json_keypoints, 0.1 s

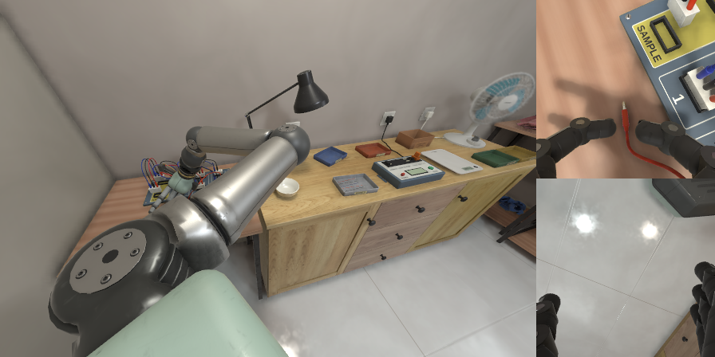R 323 -411 -5, 0 0 -100, 0 100 0, 126, tips 0 -75 145, 23 74 147, 0 74 147, -23 74 147. L 213 681 47, -38 38 -85, 83 54 -13, 16, tips 0 18 129, 23 -102 129, 0 -16 131, -23 -102 129. Base. Head 45 38. Camera 114 61 550, 55 56 -62, 71 -71 0
{"right": {"points": [322.8, -411.3, 114.5, 322.6, -484.2, -5.6, 322.6, -338.1, -5.4], "thumb": [0.0, -75.3, 145.1], "index": [23.0, 73.6, 146.7], "middle": [0.0, 73.6, 146.7], "ring": [-23.0, 73.6, 146.7]}, "left": {"points": [258.1, 635.4, 149.0, 227.6, 690.3, 45.1, 197.7, 670.7, 49.8], "thumb": [0.0, 17.8, 128.6], "index": [23.0, -102.4, 129.2], "middle": [0.0, -15.9, 130.6], "ring": [-23.0, -102.4, 129.0]}, "base": [0.0, 0.0, 0.000], "head": [0.786, 0.664]}

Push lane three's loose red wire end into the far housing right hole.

{"right": {"points": [322.8, -411.0, 114.6, 322.6, -484.1, -5.5, 322.7, -338.0, -5.4]}, "left": {"points": [256.8, 634.5, 140.7, 226.3, 689.4, 36.9, 196.4, 669.8, 41.6], "index": [23.0, -102.7, 129.0], "middle": [0.0, -15.8, 130.4], "ring": [-23.0, -102.4, 128.9]}}
